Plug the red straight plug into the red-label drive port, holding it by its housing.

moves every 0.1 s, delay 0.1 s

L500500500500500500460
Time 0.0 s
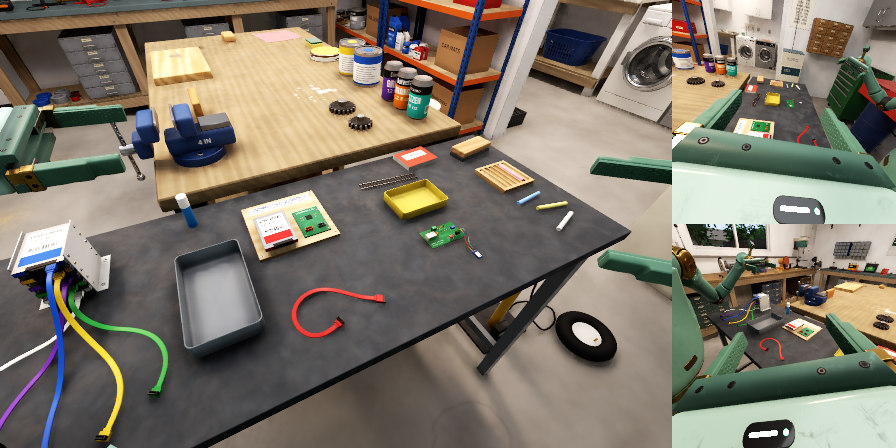C544 R566555313407507536533474591110e608596237 L433550339591506541541507409110e384596264

L507504499500501502460
L519510497499503504460
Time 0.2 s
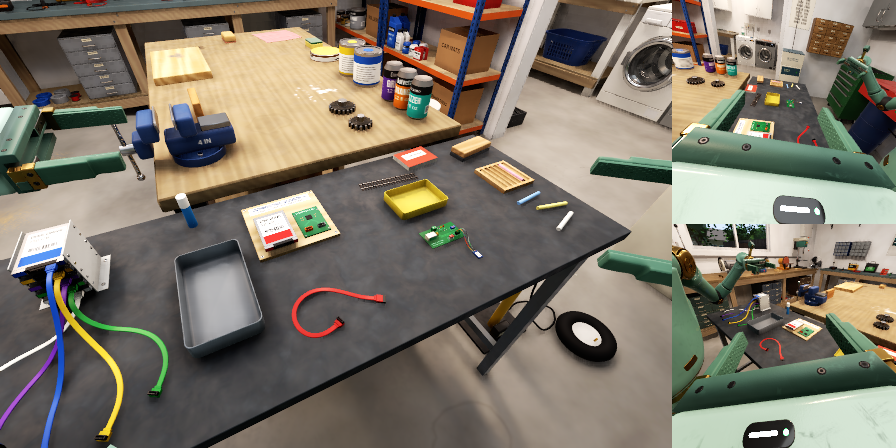C544 R566555313407507536533474591110e608596237 L433550339591506541541506409102e384596264

R500499499 L531517496498504507467
L539523495498505509500
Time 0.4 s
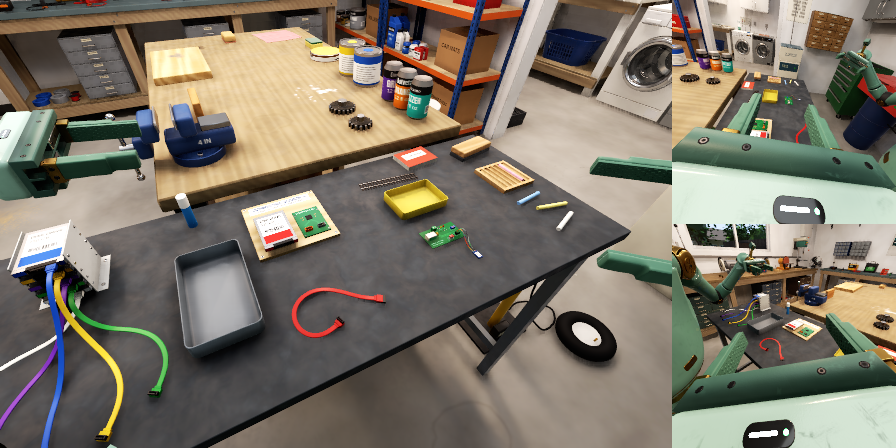C544 R566555313407507535533474591110e608596237 L439553338592511538538507408047e384595264

L543526494498506510500
L543528494497507511500
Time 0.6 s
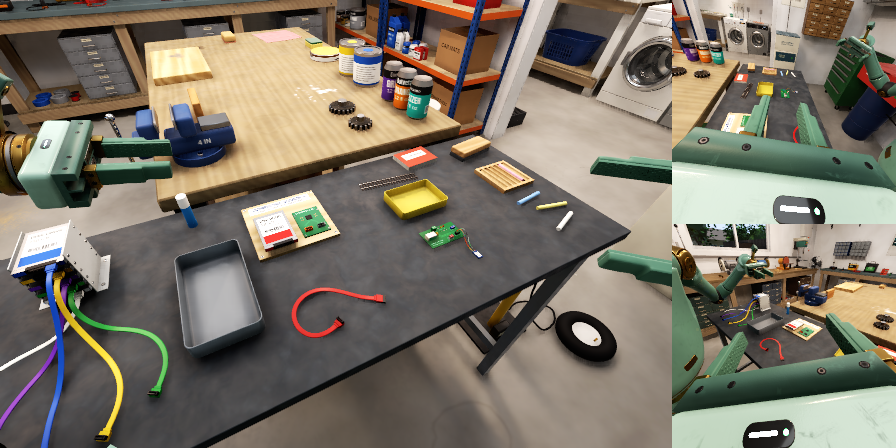C544 R566555313407507536533474591110e608596237 L448559338592518534533508406038e384595264

L543529495497507511500
L542529495498506511500
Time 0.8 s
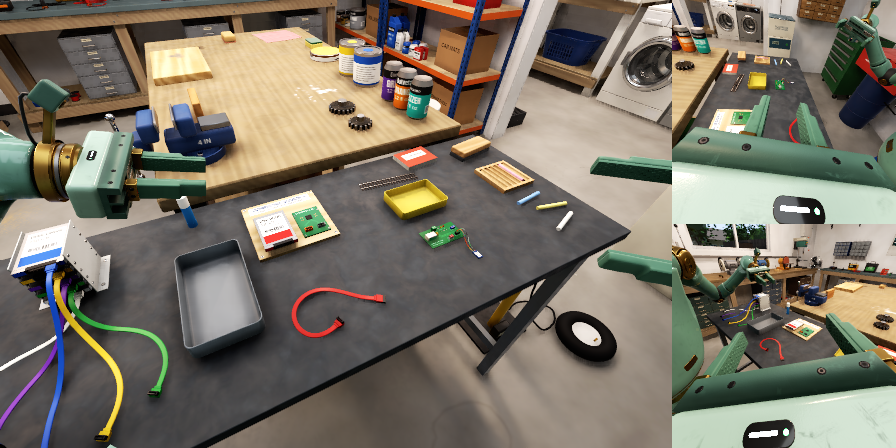C544 R566555313407507536533474591110e608596237 L458565337592526529527509404038e383593267

L542529495498506511500e501491522
L541530495497506511500e504491527
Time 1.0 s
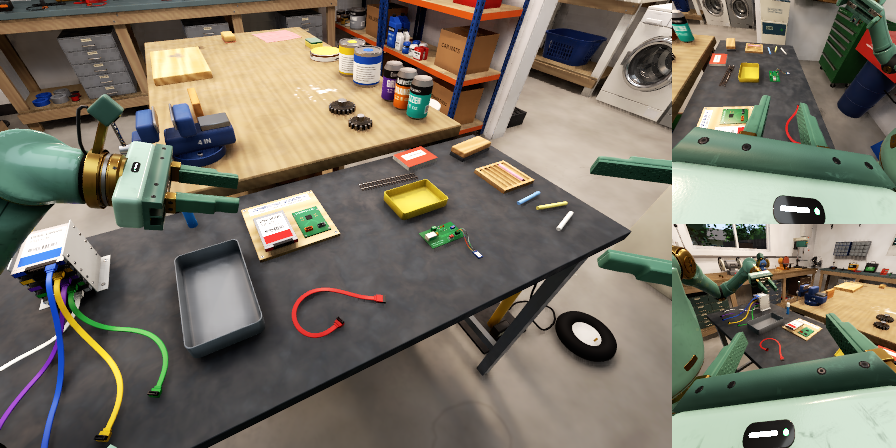C544 R566555313407507536533474591110e608596237 L467572336591534524522509403038e382591271

L540531495497506511500e507492529
L540532495498506511500e513495531
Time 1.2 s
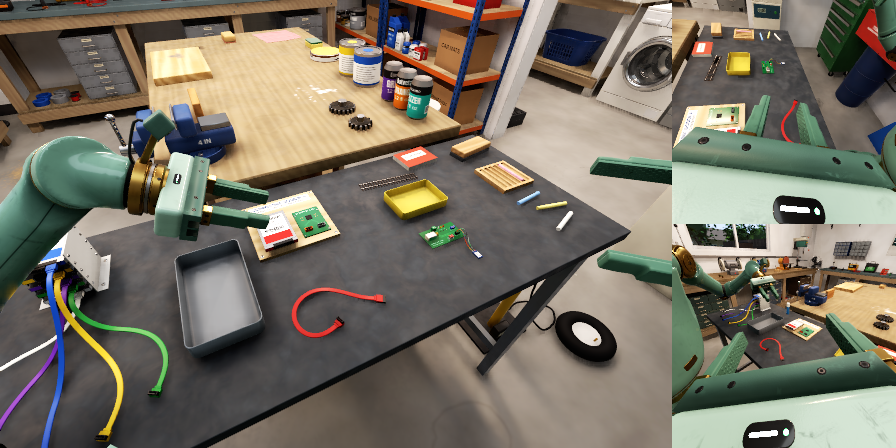C544 R566555313407507536533474591110e608596237 L476578335589542518516508402038e383589277

L539532495498506511500e519500531
L538532495497506510500e525505530
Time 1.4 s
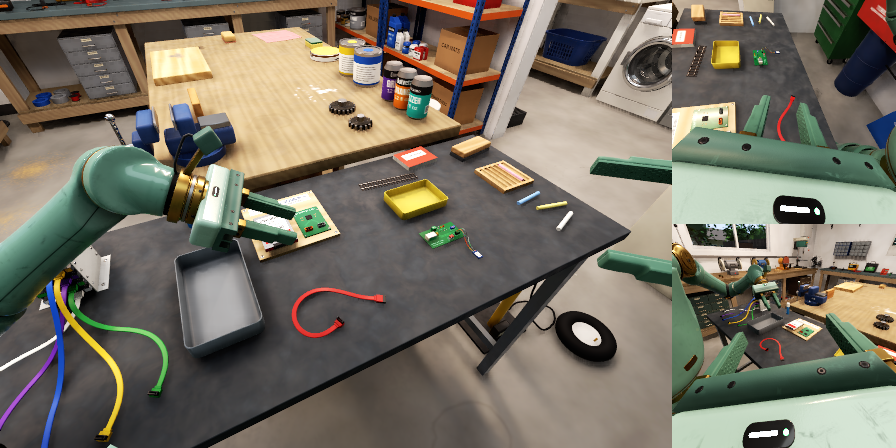C544 R566555313407507536533474591110e608596237 L486585334586549513511508401038e386588283

L538533496497506510500e530509528
L537534496498506511500e534510526
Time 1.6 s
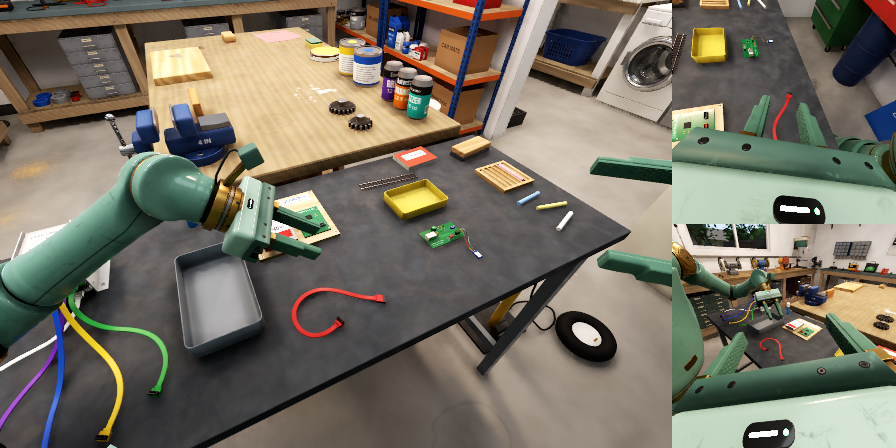C544 R566555313407507536533474591110e608596237 L494592333583556508506506400038e391589290

L536535496498506511500
L535536496497506511500
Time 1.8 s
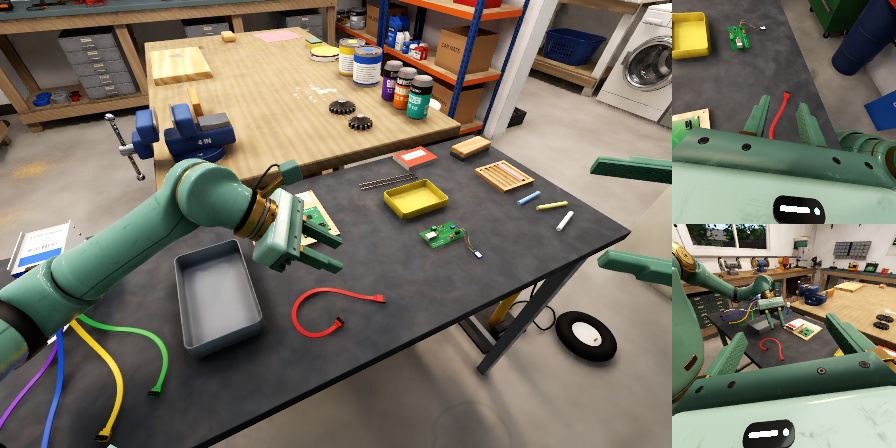C544 R566555313407507536533474591110e608596237 L502600332578563503500505400038e398591296

L531535496497506510500
L525531497498505508500
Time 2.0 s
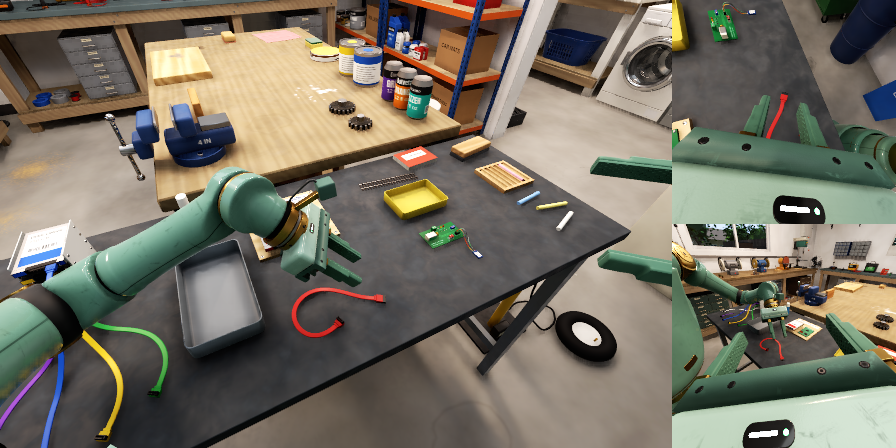C544 R566555313407507536533474591110e608596237 L510608331573569498495502400038e406593300

L518525498499503506500
L512518498
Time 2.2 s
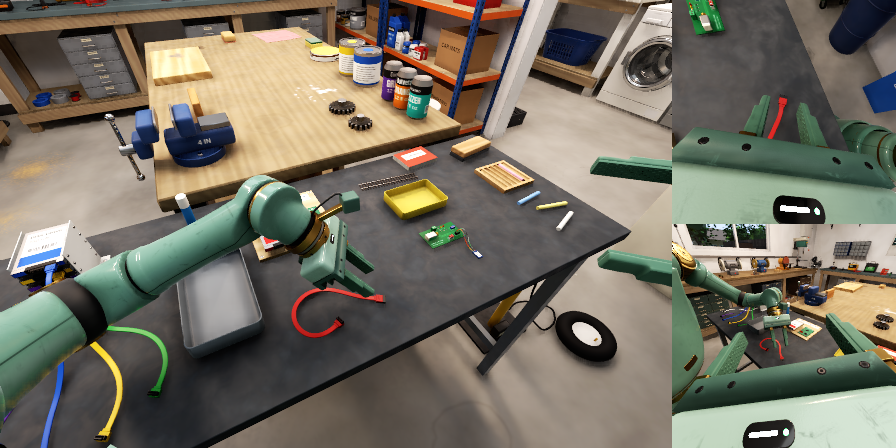C544 R566555313407507536533474591110e608596237 L515615331569572494491500400038e413594303

L507511498500500501500
L503506499
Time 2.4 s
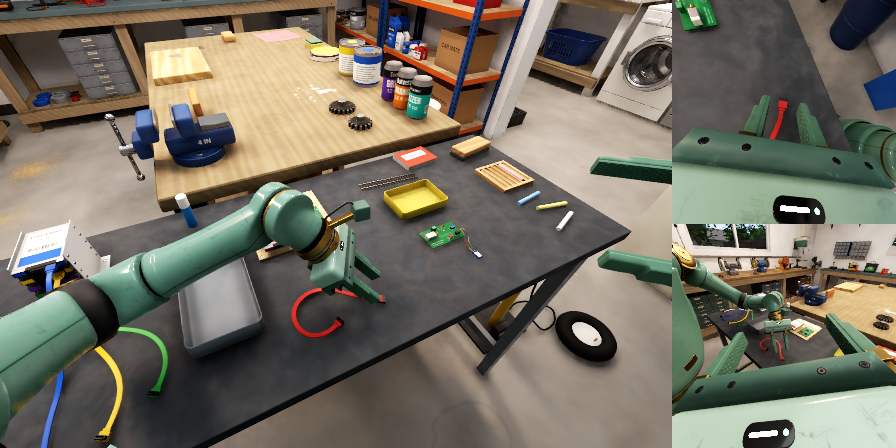C544 R566555313407507536533474591110e608596237 L517618330568573493491500400038e416595304

L501502500
hold
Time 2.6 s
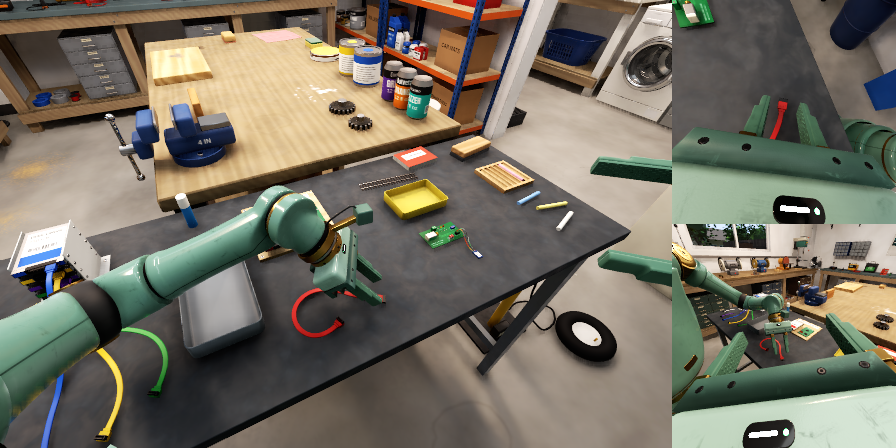C544 R566555313407507536533474591110e608596237 L518619330567574493491500400038e417596304

hold
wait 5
L503505499501500501500
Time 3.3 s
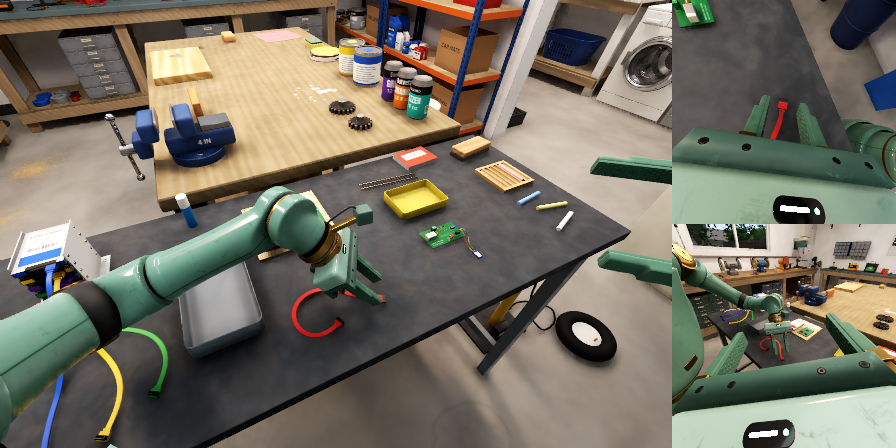C544 R566555313407507536533474591110e608596237 L518619330567574494491500400038e417596304

L505511498
L505511498500500501500
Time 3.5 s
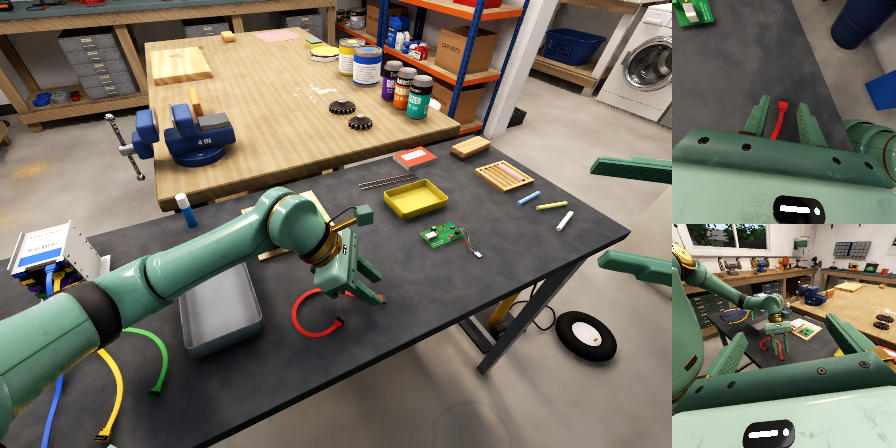C544 R566555313407507536533474591110e608596237 L518620330567574494491500400038e417596304

L503508499
L501504499
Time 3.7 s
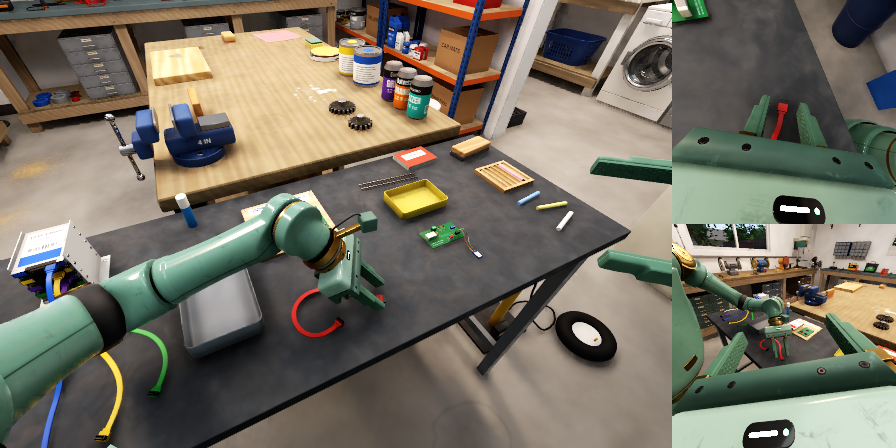C544 R566555313407507536533474591110e608596237 L520623330566575494491500400038e418597303

L500503499
hold
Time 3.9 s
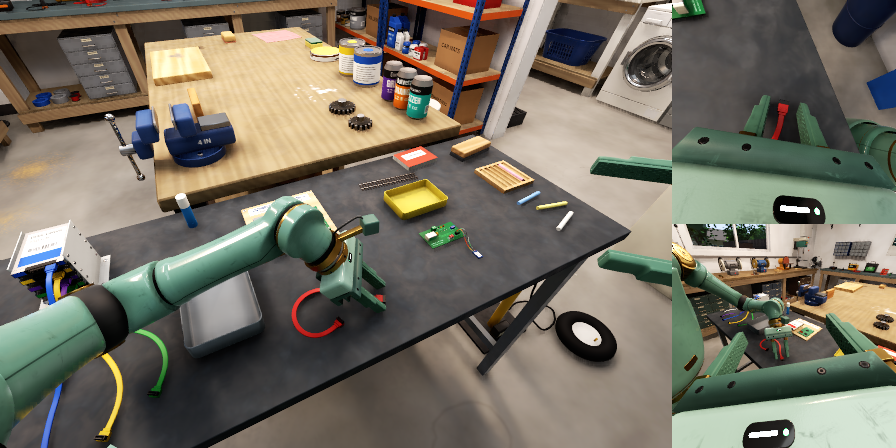C544 R566555313407507536533474591110e608596237 L520624330566575494491500400038e419597303

hold
hold
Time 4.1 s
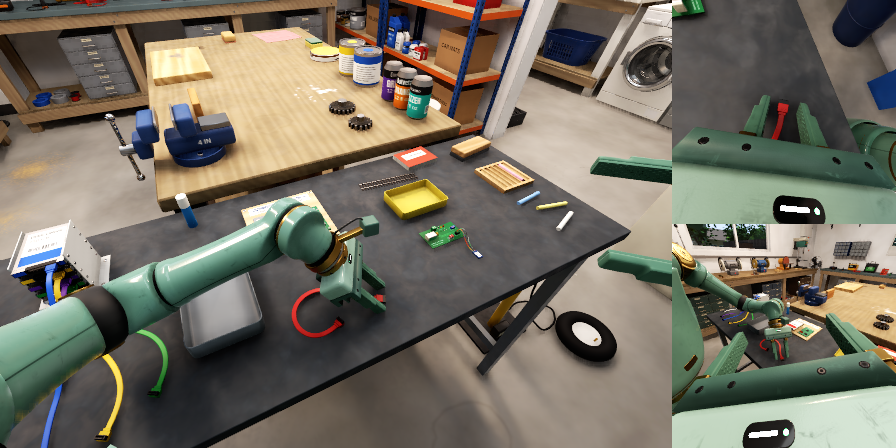C544 R566555313407507536533474591110e608596237 L520624330566575494491500400038e419598303

L500500500500500500462
hold
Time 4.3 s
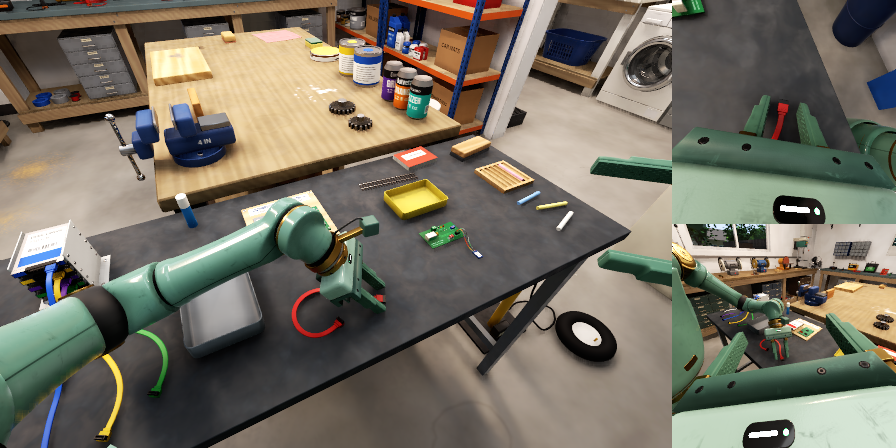C544 R566555313407507536533474591110e608596237 L520624330566575494491500400034e419598303

hold
hold
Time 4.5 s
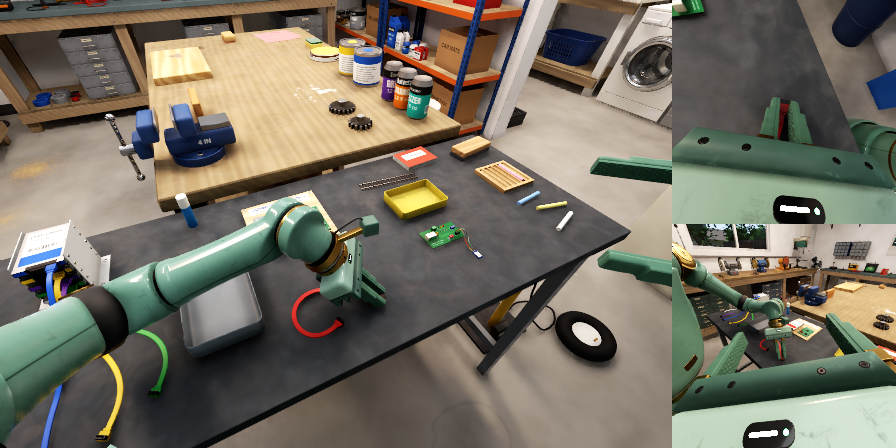C544 R566555313407507536533474591110e608596237 L520624330566575494491500400013e419597303

L499497500501497501500
L498492500501494502500
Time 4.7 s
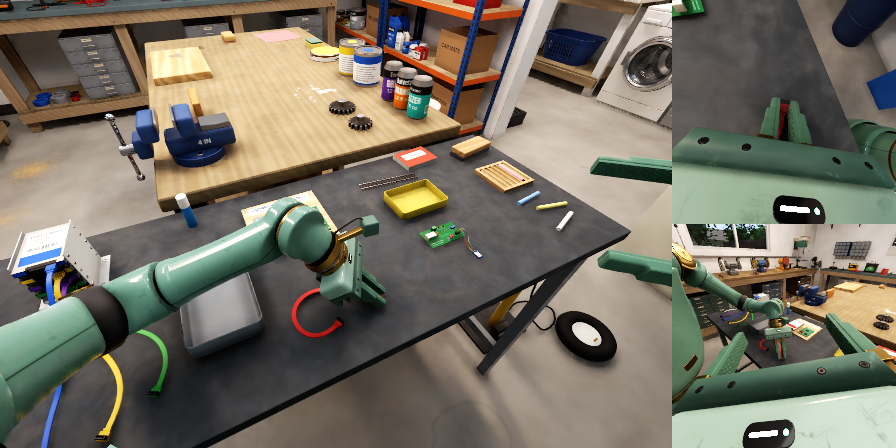C544 R566555313407507536533474591110e608596237 L520624330566575494491500400013e419597303

L497487501500490502500
L494486502500485503500
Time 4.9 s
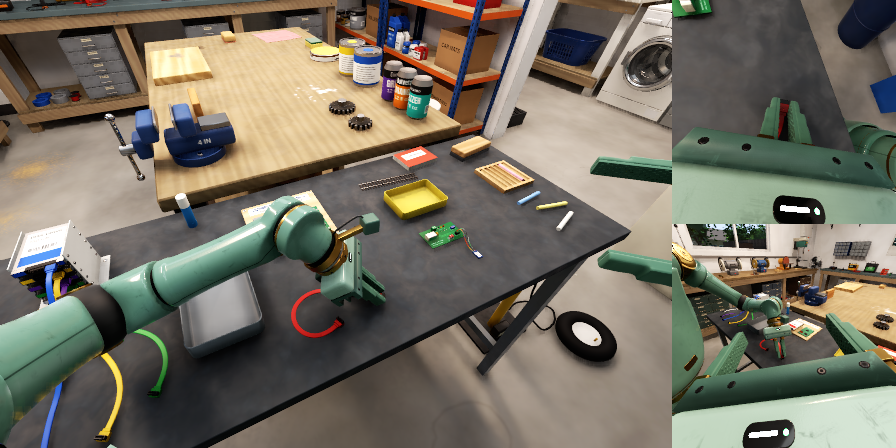C544 R566555313407507536533474591110e608596237 L519622330565576499497501400013e418597303

L491488503500483504500
L489490504500483504500
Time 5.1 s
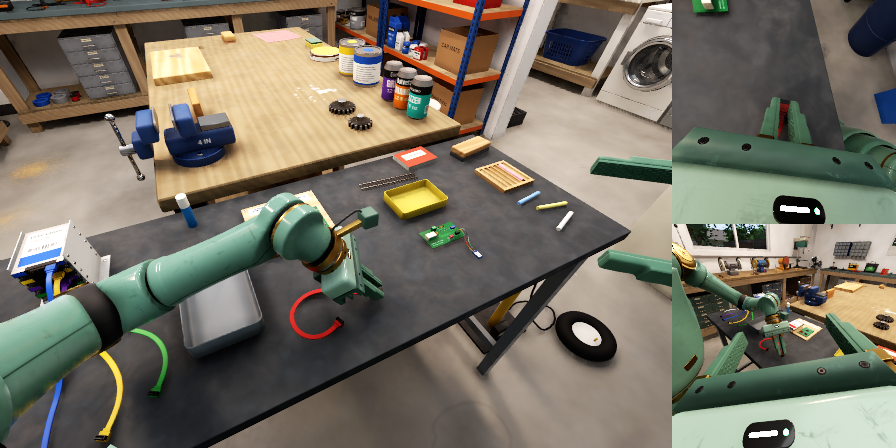C544 R566555313407507535533474591110e608596237 L518619331563577506510500400013e417597303

L488491505499483503500
L487493505499482503500e495494503
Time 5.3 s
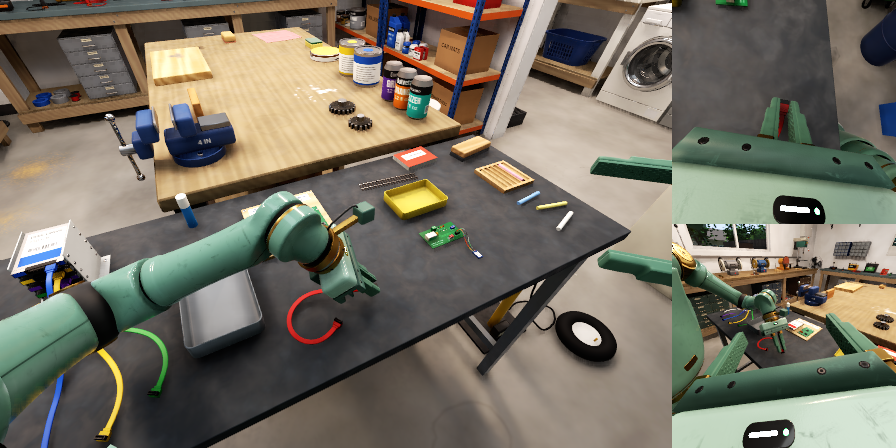C544 R566555313407507535533474591110e608596237 L515617332559579514523500403013e416596303

L486495505499482503500e493490506
L486496505499482503500e492487508
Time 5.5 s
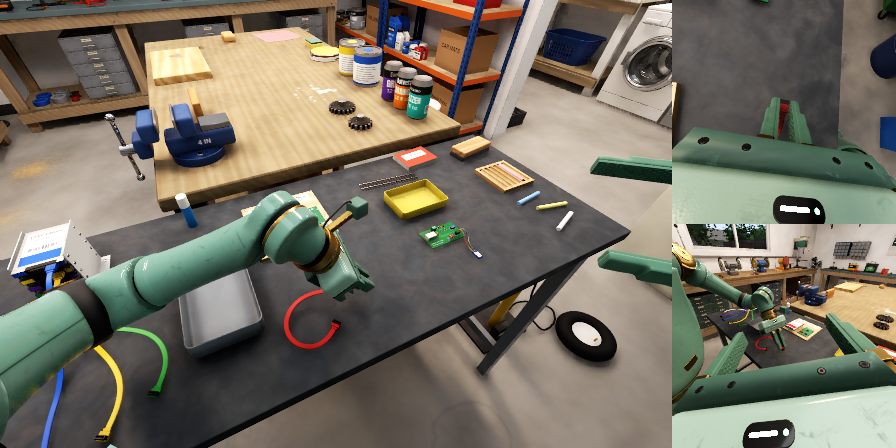C544 R566555313407507535533474591110e608596237 L512616333555581521536500407013e415595304

L486497506499482502500e490479512
L486498506499483502500e488467518
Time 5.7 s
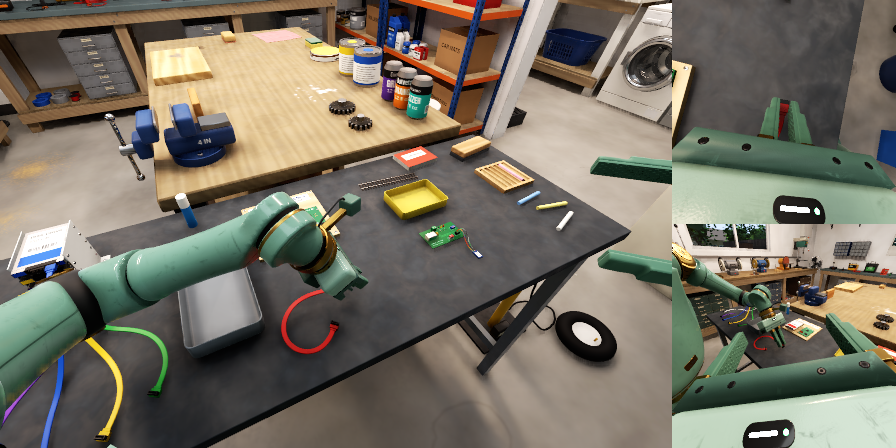C544 R566555313407507535533474591110e608596237 L510615334552582526545500411013e413592305

L486498506499483501500e489459522
L486498507499482501500e491455522
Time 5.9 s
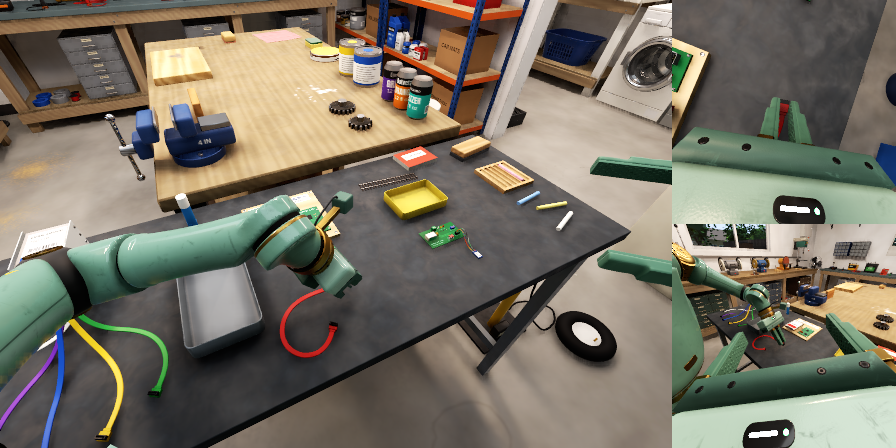C544 R566555313407507536533474591110e608596237 L506615336545583534559500420013e411585309

L485499507498482500500e496454520
L485499506498482500500e500453518
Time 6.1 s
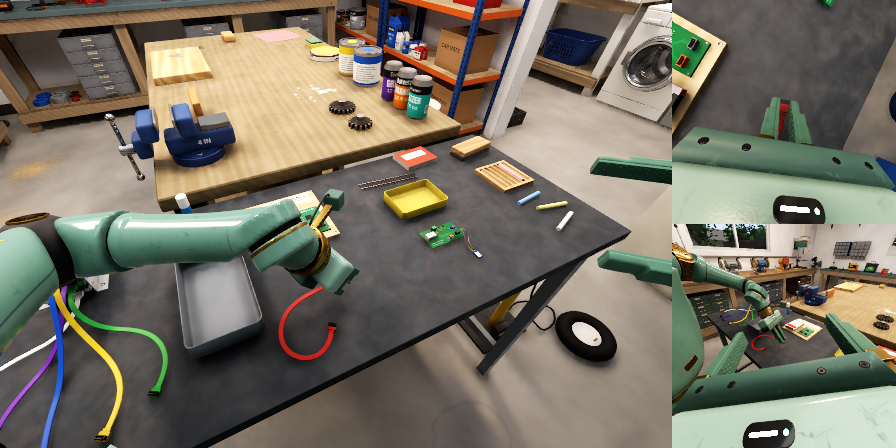C544 R566555313407507536533474591110e608596237 L503615337540583539570500428013e409576314

L485500506499481500500e505454516
L486500507500481500500e509455514
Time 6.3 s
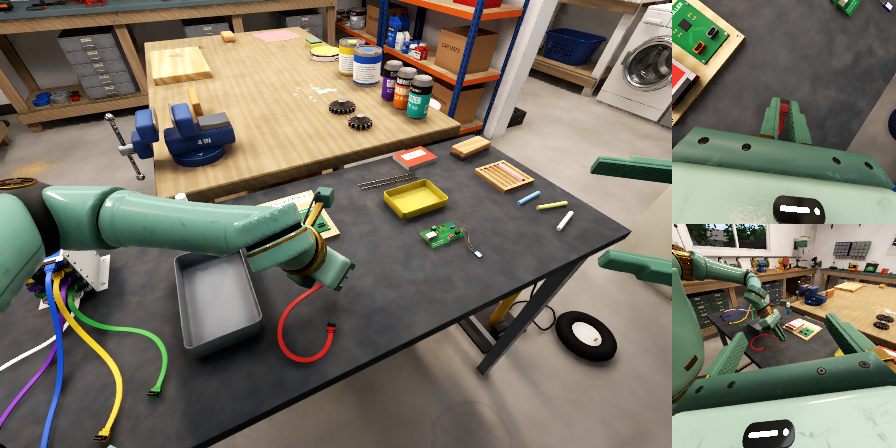C544 R566555312407507536533474591110e608596237 L500615338534583544579499439013e408566318

L486501506500482500500e513458512
L486501507500482500500e515462510
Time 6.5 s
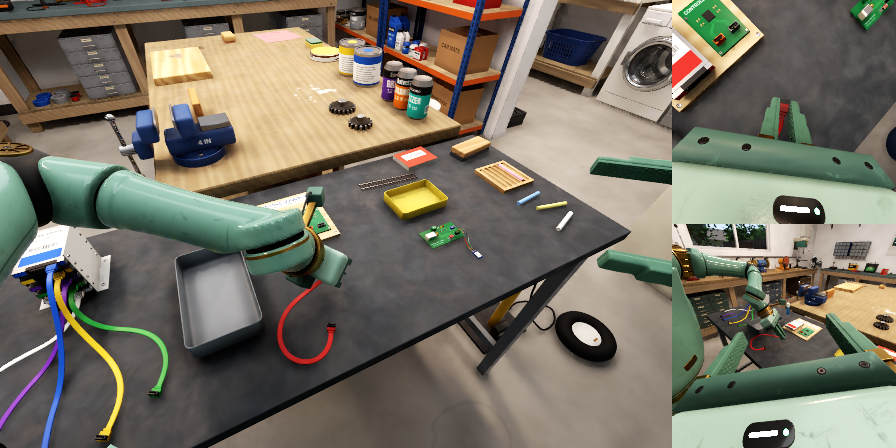C544 R566555313407507535533474591110e608596237 L497615340528583548587499450013e410556321

L486501507500482499500e516469507
L486501507501481499500e517474506
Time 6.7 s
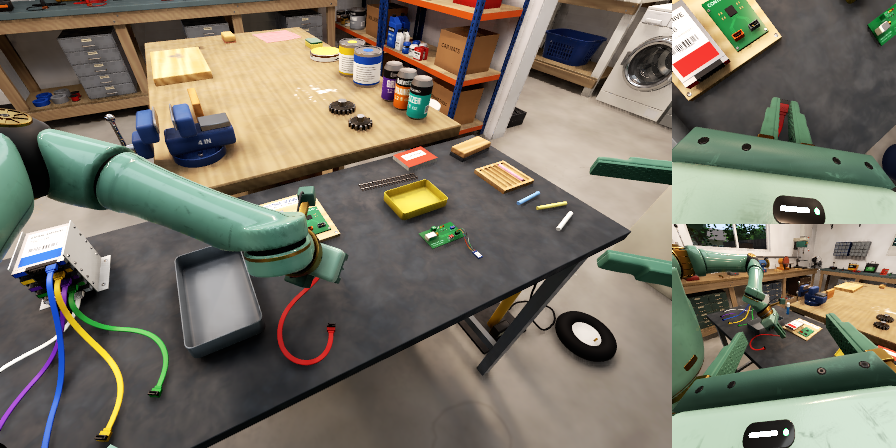C544 R566555313407507536533474591110e608596237 L494616342522583552593499463013e413548323

L487501507501482500500e518479505
L487501508502482500500e517485504
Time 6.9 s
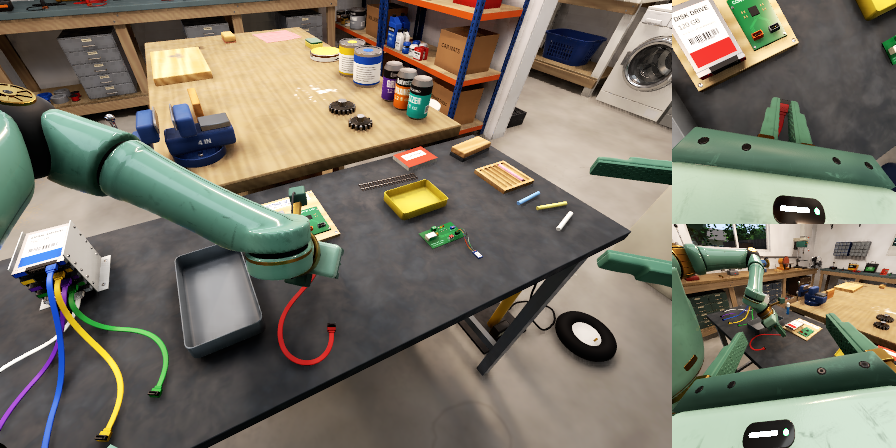C544 R566555313407507536533474591110e608596237 L491616344515582555597498476013e416542324

L487502508503482500500e516488504
L487502508503482500500e515490504
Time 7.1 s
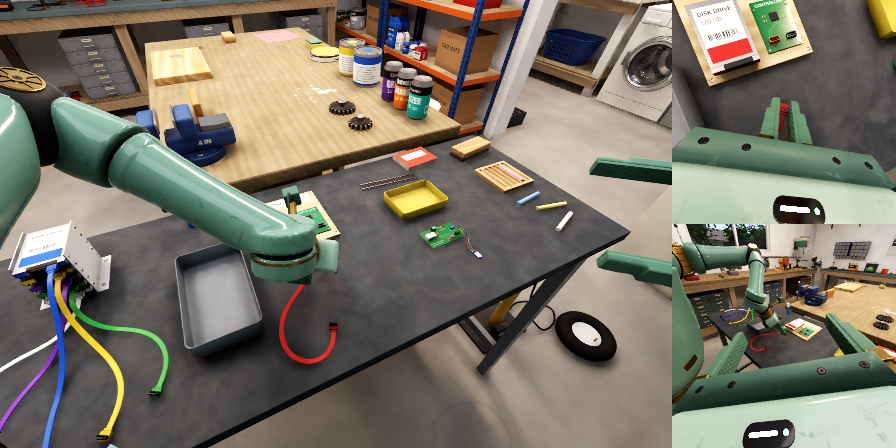C544 R566555313407507536533474591110e608596237 L488617346507581558599498490013e420539325

L488502509503482500500e515495503
L488502509503482500500e513499503
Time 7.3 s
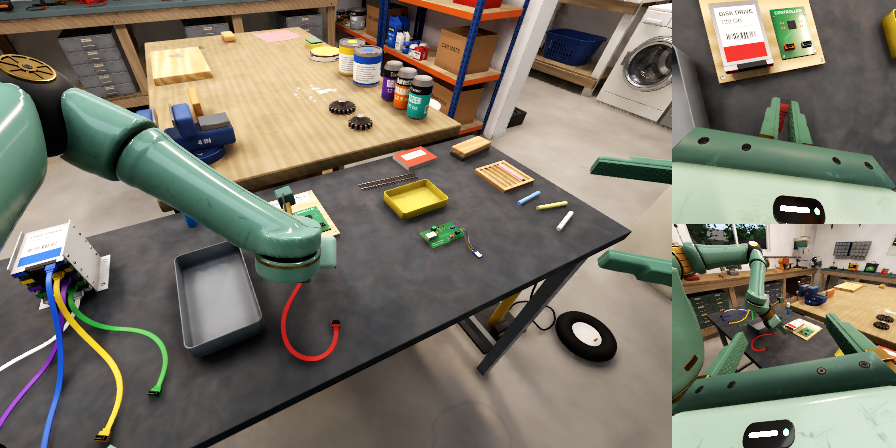C544 R566555312407507536533474591110e608596237 L485617347499580560600498503013e423536326

L488502508503482500500e514501502
L488503509504482501500e512502503
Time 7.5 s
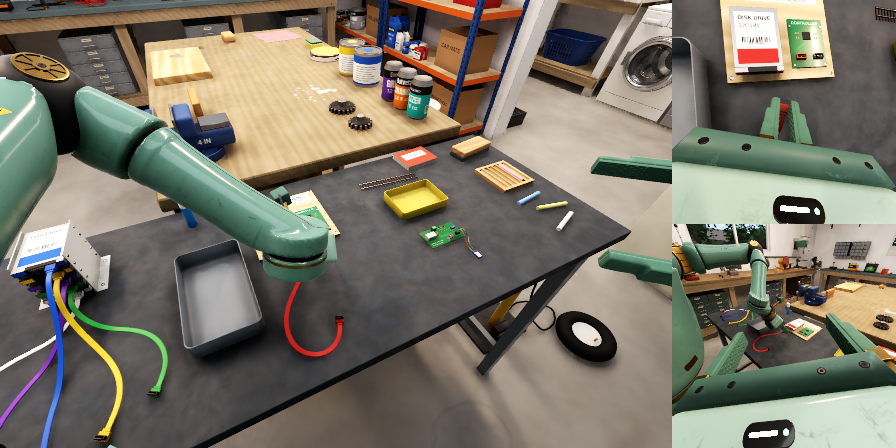C544 R566555312407507536533474591110e608596237 L483617349491578561599498517013e426536327

L490502509504484501500
L492503508504486502500
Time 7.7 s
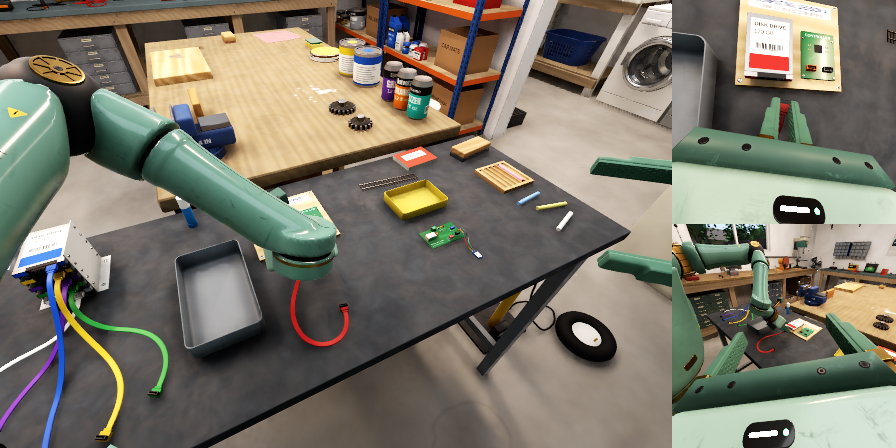C544 R566555313407507536533474591110e608596237 L480618352482576562595498530013e429536327

L494501508503490501500
L494502507502494501500
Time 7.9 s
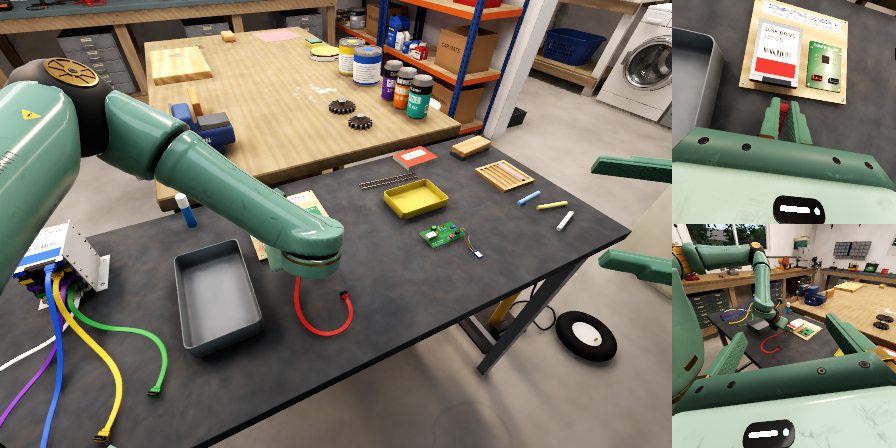C544 R566555312407507536533474591110e608596237 L479619353475574562592498539013e431537327

L495501506501496500500
L497501504
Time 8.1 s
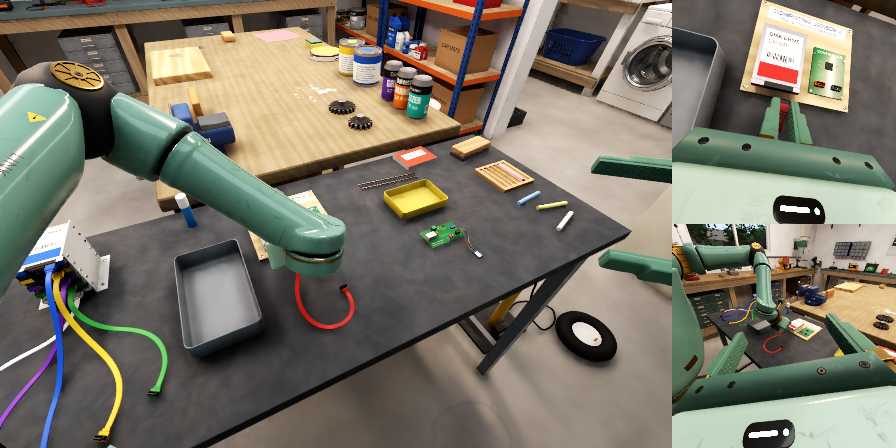C544 R566555312407507536533474591110e608596237 L477619355473574562591498542013e432538328

L498500503500500500500
L499500501
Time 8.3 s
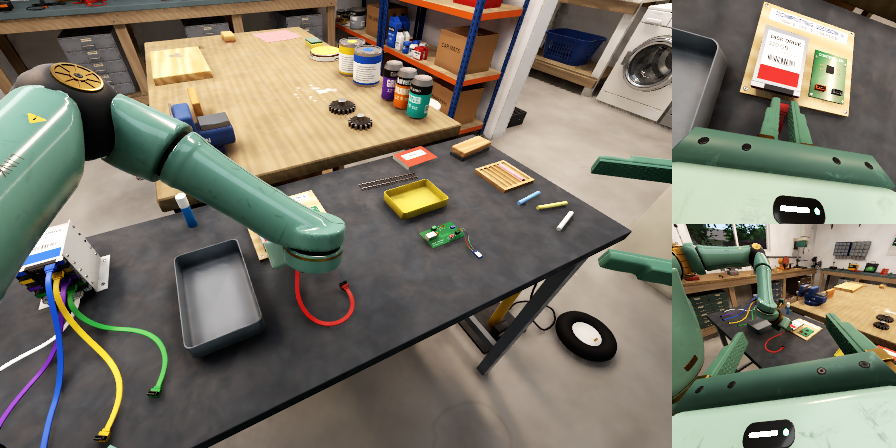C544 R566555312407507536533474591110e608596237 L477619356472574561590498544013e432538328

hold
hold
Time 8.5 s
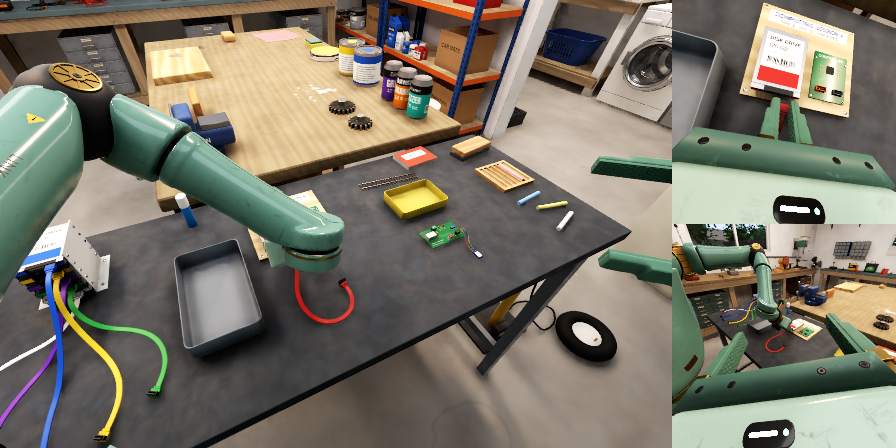C544 R566555312407507536533474591110e608596237 L477620356472574562590498543013e432538328

hold
hold
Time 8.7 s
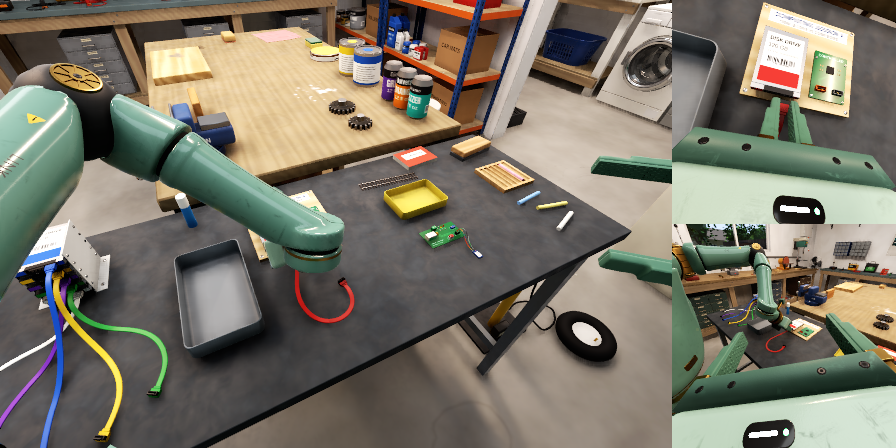C544 R566555312407507536533474591110e608596237 L477620356472574562590498543013e431538328

hold
hold
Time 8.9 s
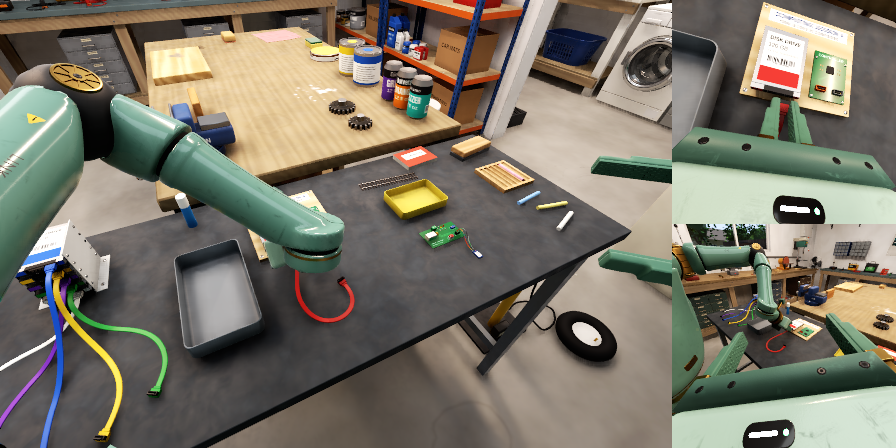C544 R566555312407507536533474591110e608596237 L477620356472574562590498543013e432538328

hold
hold
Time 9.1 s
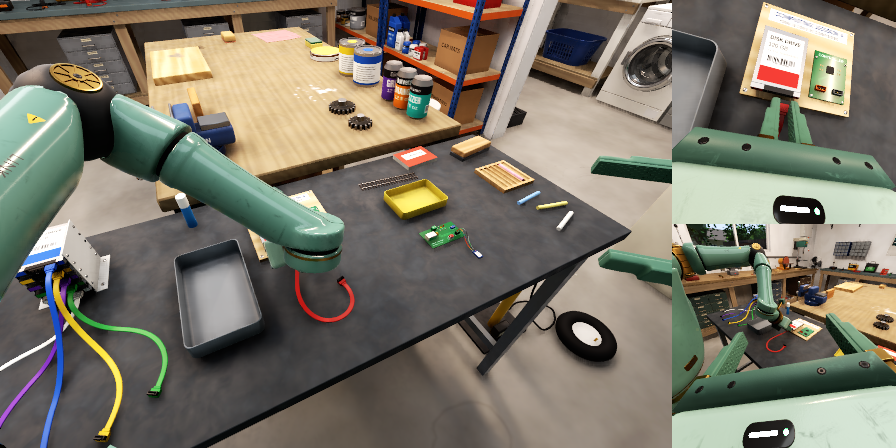C544 R566555312407507536533474591110e608596237 L477620356472574562590498543013e432538328

L500500501
L501501502501500499500
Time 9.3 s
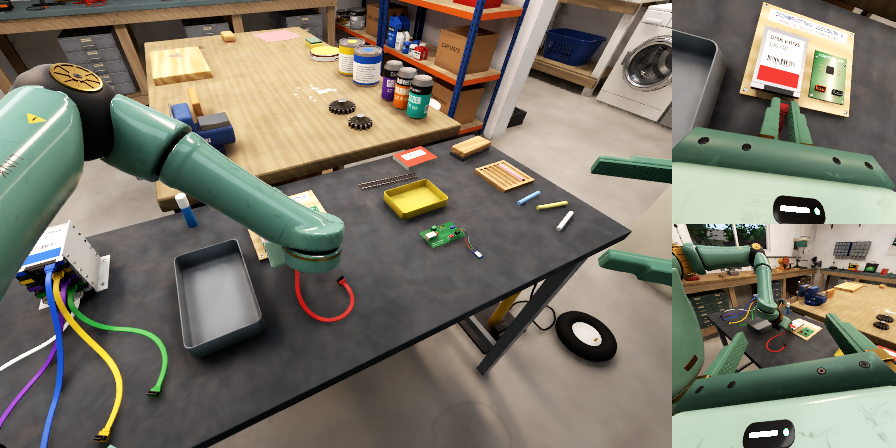C544 R566555312407507536533474591110e608596237 L477620356472574562590498543013e432538328

L500501503501500498500
L499500503
